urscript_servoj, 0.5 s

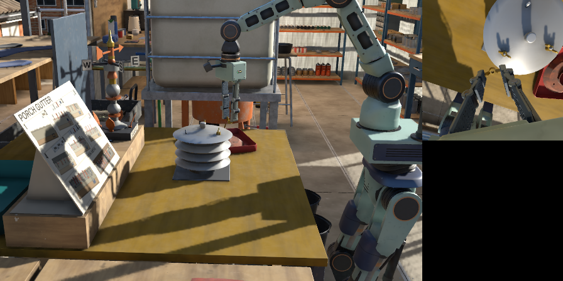R joints -16 28 -17 90 9 64 -40, 547 35 1110, -1 0 -100, 61 -79 -1, 33. Torso joints 437. Base. Camera 556 1664 1548, 3 -95 -31, -100 -4 1
servoj([-0.2865, 0.4854, -0.2977, 1.5673, 0.1513, 1.1219, -0.7035])
rq_move(195)
set_torso([0.437])
set_base([0.000, 0.000, 0.0000])

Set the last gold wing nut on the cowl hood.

servoj([-0.1285, 0.8350, -0.2110, 0.9004, 0.1558, 1.4228, -1.0243])
rq_move(214)
